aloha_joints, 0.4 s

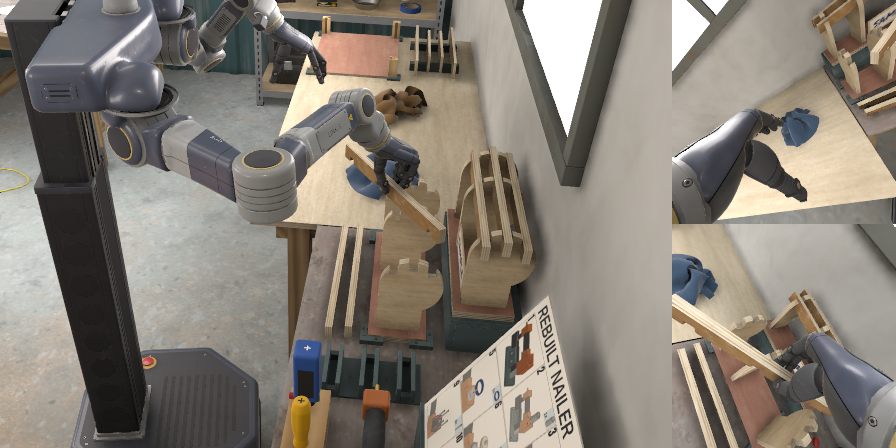R joints 43 95 -90 97 73 -59 36, 544 -115 1045, 0 -1 -100, 91 40 0, 10, tips 15 34 124, 23 59 125, 6 59 125, -10 43 56, -22 42 51. L joints -104 -66 130 131 69 -107 34, 371 287 1104, 0 0 -100, -100 0 0, 96, tips 15 12 123, 21 -106 124, 4 -106 125, -13 -107 122, -28 -104 102. Torso joints 612. Base. Camera 290 -1307 1816, 10 81 -58, 99 -10 3
[-1.817, -1.159, 2.275, 2.282, 1.197, -1.865, 0.589, 1.00, 0.015, 0.012, 0.123, 0.021, -0.106, 0.124, 0.004, -0.106, 0.125, -0.013, -0.107, 0.122, -0.028, -0.104, 0.102, 0.749, 1.650, -1.563, 1.698, 1.279, -1.030, 0.635, 0.10, 0.015, 0.034, 0.124, 0.023, 0.059, 0.125, 0.006, 0.059, 0.125, -0.010, 0.043, 0.056, -0.022, 0.042, 0.051, 0.612, 0.000, 0.000, 0.000]

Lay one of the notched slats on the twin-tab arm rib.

[-1.818, -1.162, 2.278, 2.281, 1.201, -1.866, 0.590, 1.00, 0.015, 0.012, 0.123, 0.021, -0.106, 0.124, 0.004, -0.106, 0.125, -0.013, -0.107, 0.122, -0.028, -0.104, 0.102, 0.547, 1.657, -1.648, 1.467, 1.093, -1.165, 1.095, 0.00, 0.017, 0.050, 0.119, 0.022, 0.051, 0.122, 0.005, 0.051, 0.122, -0.010, 0.043, 0.056, -0.022, 0.042, 0.051, 0.611, 0.000, 0.000, 0.000]
